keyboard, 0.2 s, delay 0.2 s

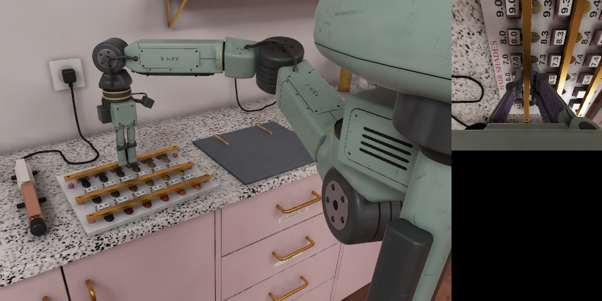R -246 420 801, 0 100 -1, 58 0 -82, 12. Base. Camera 476, 0 45 89, 100 -1 0

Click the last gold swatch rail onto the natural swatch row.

> f4 x12
